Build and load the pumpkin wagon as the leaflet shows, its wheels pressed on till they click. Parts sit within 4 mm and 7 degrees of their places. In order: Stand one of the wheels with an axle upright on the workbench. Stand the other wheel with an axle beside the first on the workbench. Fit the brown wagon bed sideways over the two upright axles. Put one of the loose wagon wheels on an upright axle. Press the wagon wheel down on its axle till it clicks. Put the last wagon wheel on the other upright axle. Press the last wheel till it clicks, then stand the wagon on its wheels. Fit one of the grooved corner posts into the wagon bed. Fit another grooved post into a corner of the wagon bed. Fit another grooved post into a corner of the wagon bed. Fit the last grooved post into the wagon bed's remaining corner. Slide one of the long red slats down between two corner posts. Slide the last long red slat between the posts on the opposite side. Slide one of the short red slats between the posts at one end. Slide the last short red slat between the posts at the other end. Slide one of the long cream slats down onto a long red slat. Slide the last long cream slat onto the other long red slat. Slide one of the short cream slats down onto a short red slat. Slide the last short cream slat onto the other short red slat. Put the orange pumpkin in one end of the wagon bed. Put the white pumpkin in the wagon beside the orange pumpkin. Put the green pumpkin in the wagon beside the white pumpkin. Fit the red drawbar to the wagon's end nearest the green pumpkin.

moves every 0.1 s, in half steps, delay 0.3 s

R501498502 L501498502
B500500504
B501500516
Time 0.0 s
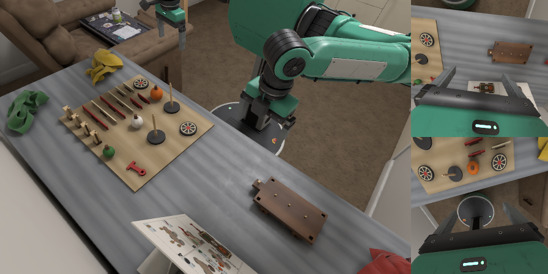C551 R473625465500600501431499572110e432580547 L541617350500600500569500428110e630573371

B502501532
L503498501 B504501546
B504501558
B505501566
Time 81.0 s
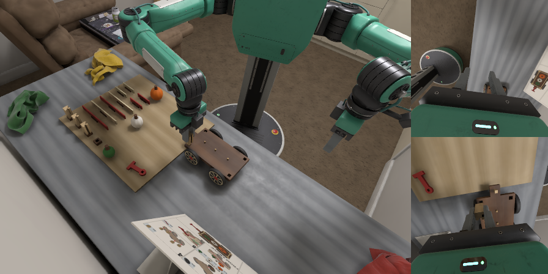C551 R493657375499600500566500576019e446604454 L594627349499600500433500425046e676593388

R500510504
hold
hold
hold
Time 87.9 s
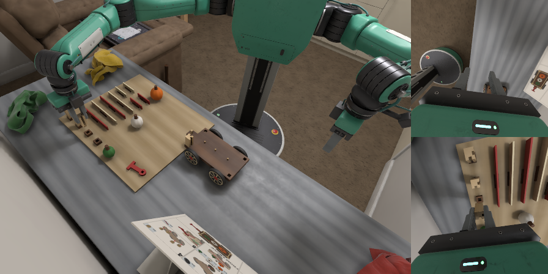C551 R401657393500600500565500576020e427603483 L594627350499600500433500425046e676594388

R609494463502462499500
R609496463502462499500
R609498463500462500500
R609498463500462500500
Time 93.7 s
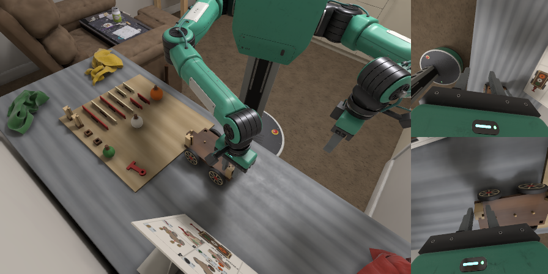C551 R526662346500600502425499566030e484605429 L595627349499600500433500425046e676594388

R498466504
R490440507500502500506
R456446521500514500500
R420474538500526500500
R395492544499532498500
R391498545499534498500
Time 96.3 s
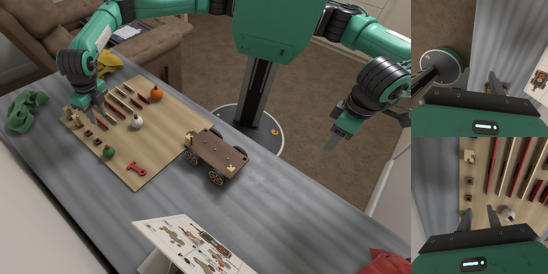C551 R411656394501600500545500589036e425603486 L594627350499600500433500425046e676595388

R431518530499522503500
R463524517500514500500
R487518506
hold
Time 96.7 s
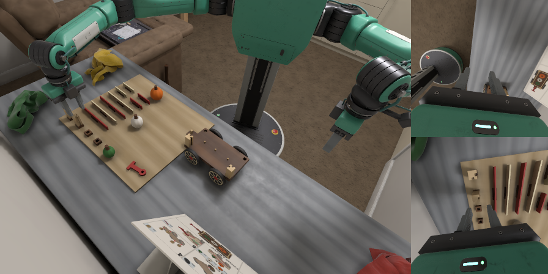C551 R391659403500600500564500577036e424604490 L594627350499600500433500425046e676595388

hold
hold
hold
hold
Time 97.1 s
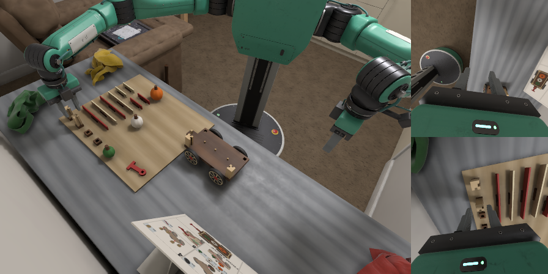C551 R389662403501600500566499575036e424605490 L594627350499600500433500425046e675595388

R504496500
R506496498
hold
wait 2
R503516501
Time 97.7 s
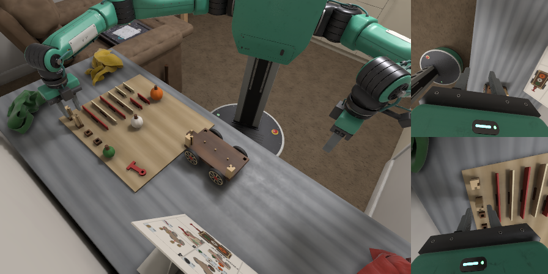C551 R389661403501600500566500575036e424605490 L594627350499600500433500425046e675595388

R503536501
R503544501
R501538502
R502522503
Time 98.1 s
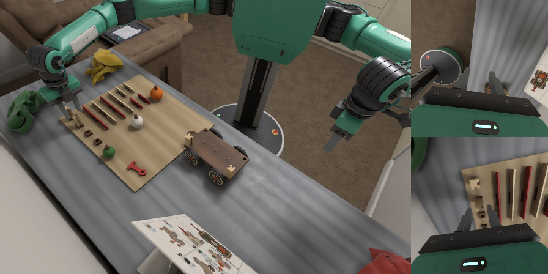C551 R390664403501600500566500575036e424606490 L594627350499600500433500425046e675595388

hold
hold
R503496501498500501465
hold
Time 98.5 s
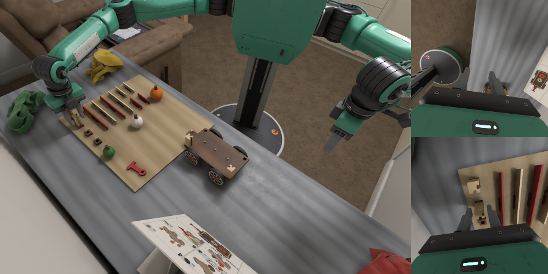C551 R390671403501600500566500575036e425609489 L594627350499600500433500425046e675595388

hold
hold
hold
hold
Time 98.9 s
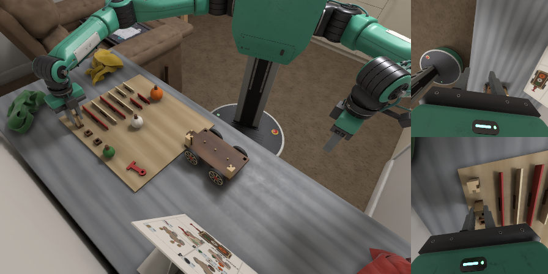C551 R390671403500600500566500575019e424609490 L594627350499600500433500425046e675595388

R501478502
R501454502
R502422503
R507402503
R525396498501508502500e503456493
R547408496503516501500
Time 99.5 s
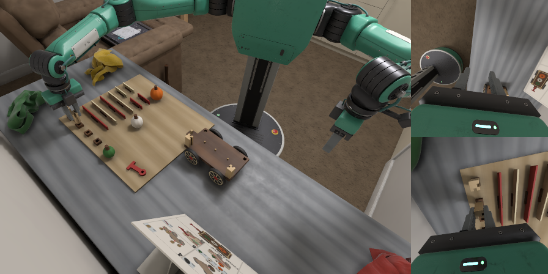C551 R389662403500600499566500575019e424606490 L594627350499600500433500425046e675595388

R575440494502526499500
R594474494499534498500
R600494492500538500500
R600498492500540500500
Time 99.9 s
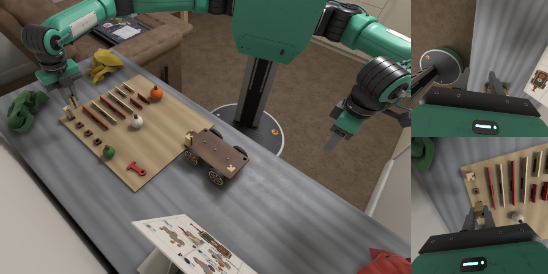C551 R396645402500600500571500570019e424599491 L594627350499600500433500425046e676594388

R603498493499540498500
R603498493499538498500
R603498493501538497500e506496484
R603500493501538497500
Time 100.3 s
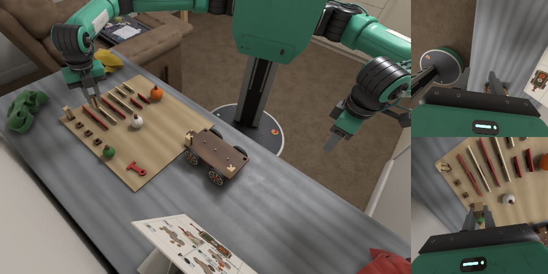C551 R417644400499600500588501547019e423599493 L594627350499600500433500425046e676594388

R602498491500538500500
R602498491500538500500
R603498493500540500500
R603498493499540498500
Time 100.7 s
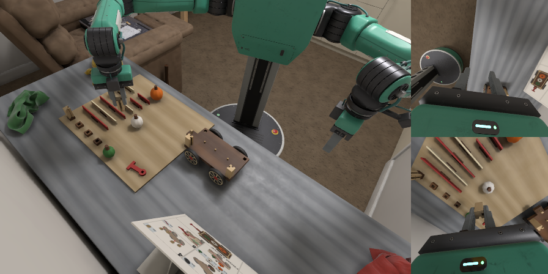C551 R441644398499600499598501518019e424598489 L594627350499600500433500425046e675595388

R602498491499538498500
R600498492499538498500
R600498492500538500500
R601498494502538499500e529494445
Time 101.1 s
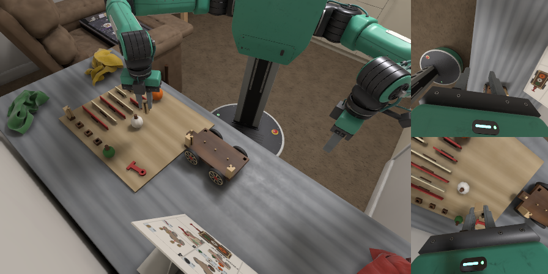C551 R462644396499600499599501489019e427599482 L594627350499600500433500425046e675595388

R601498494502538499500e532492443
R600498492500540500500e533496445
R600500492500540500500e540494441
R598504493499538498500e543496441
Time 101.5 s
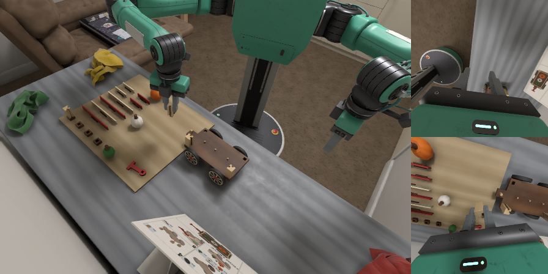C551 R483644394499600500593501462019e433597471 L594627350499600500433500425046e675594388

R585526495499532498500e540510448
R566550495500526500500e532530458
R537560498500514500500e518534476
R513550501e508526490
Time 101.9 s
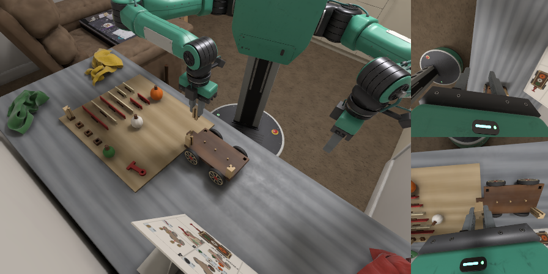C551 R503646392498600500579501439019e441597460 L595627349499600500433500425046e675595388

R500530504
hold
R499498503
hold
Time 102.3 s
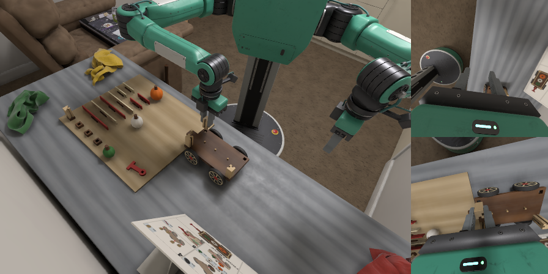C551 R508656391498600500575501434019e443602457 L594627349499600500433500425046e676595388

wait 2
R497498502
hold
R498500504
hold
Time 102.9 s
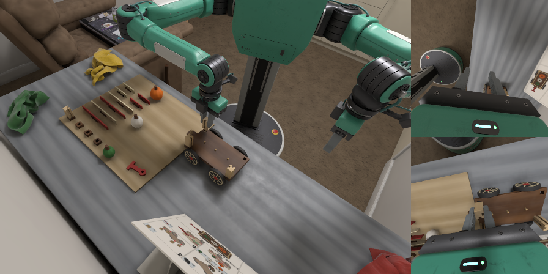C551 R508657391498600500575501434019e443602457 L594627349499600500433500425046e676594388

hold
hold
hold
hold
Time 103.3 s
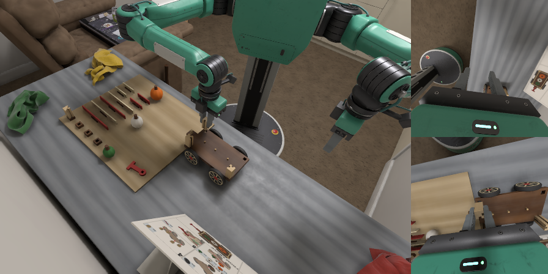C551 R508657391498600500575501434019e443602457 L594627349499600500433500425046e676594388

hold
R499506503
R501514502
R501514502
R501508502
R499504503
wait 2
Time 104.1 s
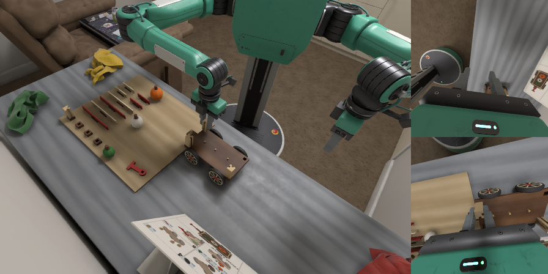C551 R508659391498600500575501434019e443604457 L594627349499600500433500425046e676594388

hold
R499504503
R499510503
hold
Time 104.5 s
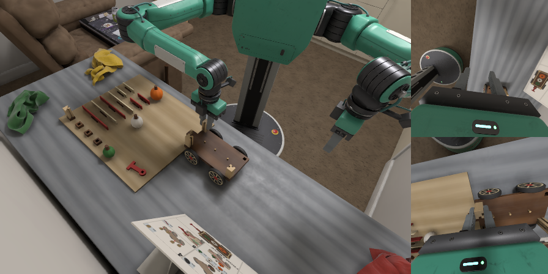C551 R508660391498600500575501434019e443604457 L594627349499600500433500425046e676594388

hold
hold
R501498502500502500510
hold
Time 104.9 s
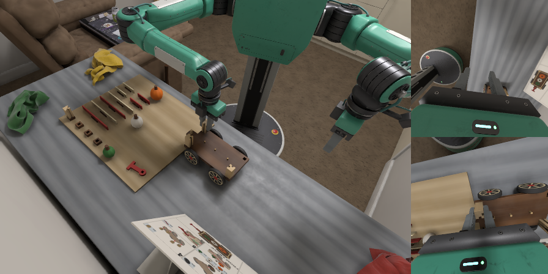C551 R508661391498600500575501434019e443605457 L594627349499600500433500425046e676594388

hold
hold
hold
hold
hold
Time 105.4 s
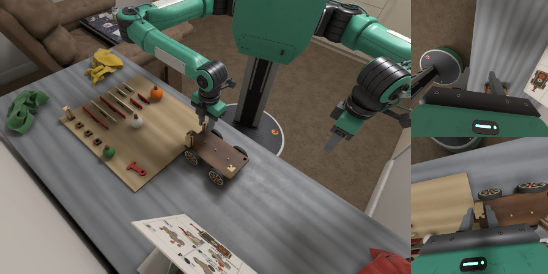C551 R508661391498600500575501433029e443605457 L594627349499600500433500425046e676594388

R499470503
R491446504500498500506
R458450508
R420474516
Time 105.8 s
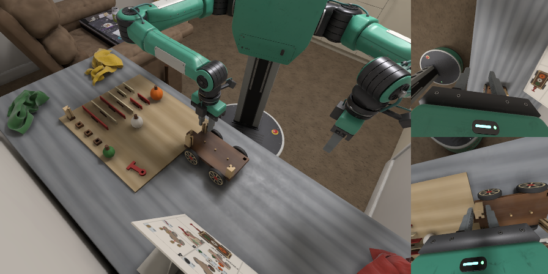C551 R508661391498600500575501433029e443604457 L594627349499600500433500425046e676594388

R396494520
R390502519499500498500
R390504519
R392504517e467502559
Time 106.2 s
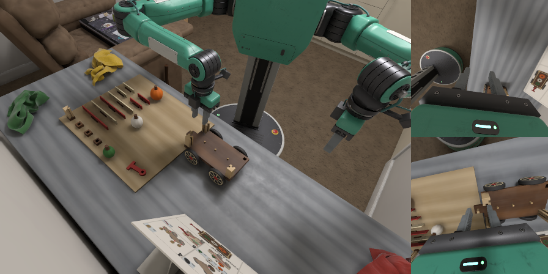C551 R497653393498600500575501434035e436601466 L595627349499600500433499425046e676594388

R392504517e472496556
R390504519
R392504520
R392504520
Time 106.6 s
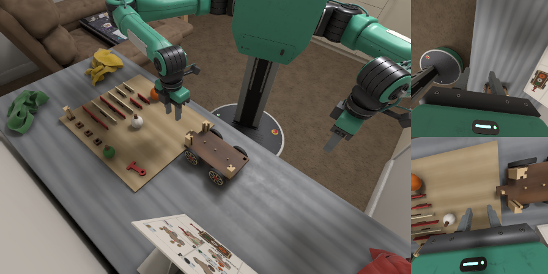C551 R474654397499600500575500434035e428601480 L594627350499600500433500425046e676594388

R393506519
R393506519
R392504517
R392502517
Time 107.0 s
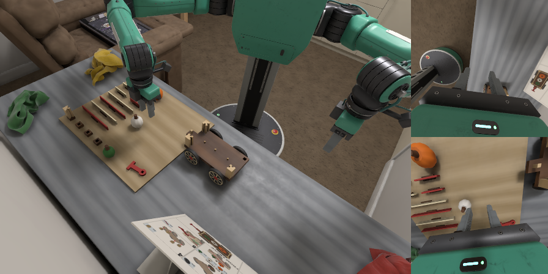C551 R450655401499600500575500434035e424603491 L594627350499600500433500425046e675595388

R392502517e494498520
R393504519e495496515
R393504519
R393504519
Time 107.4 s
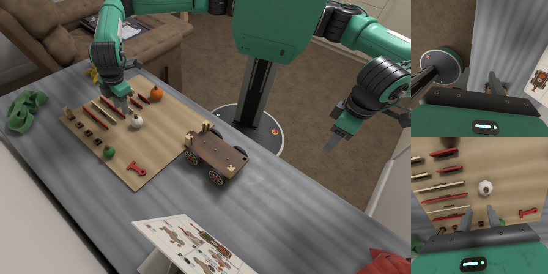C551 R430657404500600500575500434035e422603497 L594627350499600500433500425046e675595388

R392504517
R394504516
R397504517
R404506517
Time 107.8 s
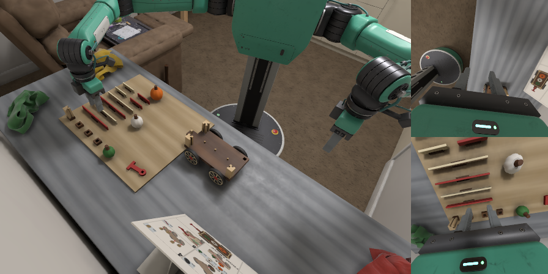C551 R404658409500600500575500434035e421603500 L594627350499600500433500425046e675595388

R427510512
R453512509
R479506504
hold
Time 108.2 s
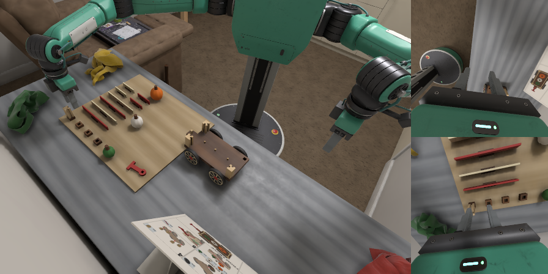C551 R383660412500600500575500434035e422604496 L594627350499600500433500425046e675595388

hold
R503498501500500500500
R503498501
hold
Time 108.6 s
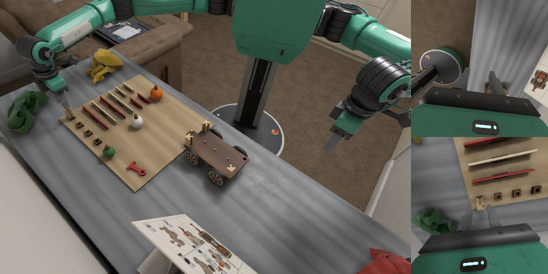C551 R378661413500600500575500434035e423605495 L594627350499600500433500425046e675595388

hold
hold
R504496502
R506496501
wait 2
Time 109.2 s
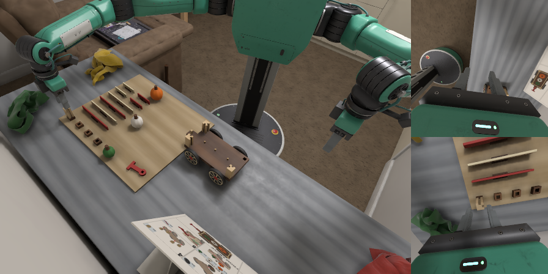C551 R378661413500600500575500434035e423605495 L594627350499600500433500425046e675595388

R503496501
hold
R503506501
R504526502
R504540502
R502542503
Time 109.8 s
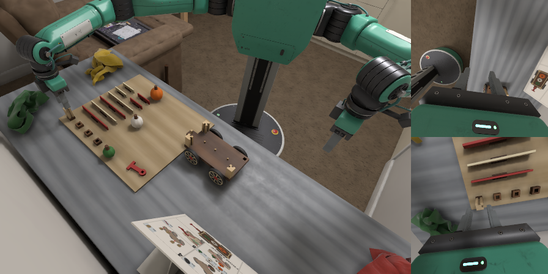C551 R379661412500600500575500434035e423605495 L594627350499600500433500425046e675595388

R502530503
hold
R503500501
hold
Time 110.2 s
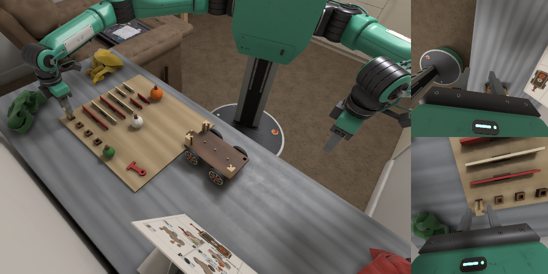C551 R379670413500600500575500434035e423608495 L594627350499600500433500425046e675595388

R503498501500500500465
hold
hold
hold
